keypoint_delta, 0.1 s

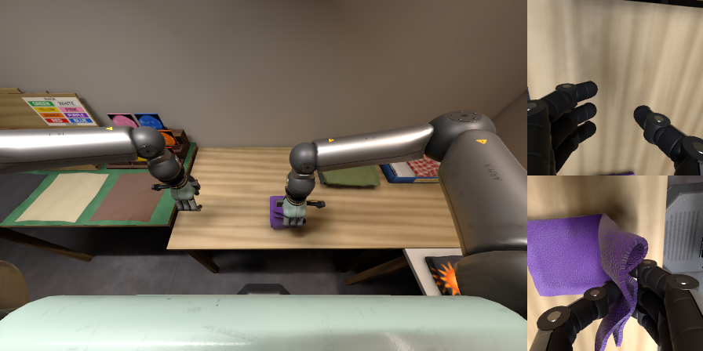R 100 616 279, 1 100 2, 0 2 -100, 0, tips 0 -4 142, 23 12 147, 0 13 150, -23 11 147. L -262 586 339, 0 99 14, 1 -14 99, 36, tips 0 28 145, 23 -26 147, 0 -26 146, -23 -26 147. Base. Head 0 52. Camera 1488, 0 79 61, 100 0 0

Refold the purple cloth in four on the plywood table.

R499499515501501492501500492t500519488i500499500m500475489 L500500500500500496500499505t500500500i500500500m500499500r500500500 B500500500
